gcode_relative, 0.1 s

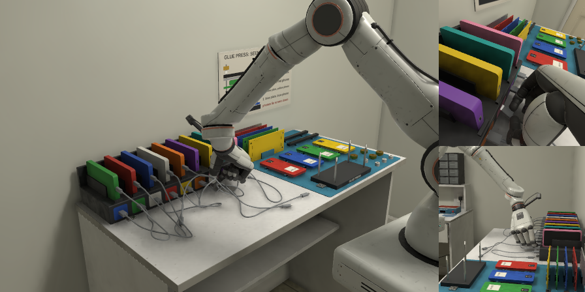R 729 100 16, 36 15 -92, 21 -97 -7, 0, tips 15 51 154, 26 78 157, 9 62 97, -14 58 86, -31 57 78. Base. Camera -287 748 572, 79 -51 -34, -55 -84 -2

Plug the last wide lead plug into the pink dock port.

G91 G1 X0.2 Y0.1 Z-0.4
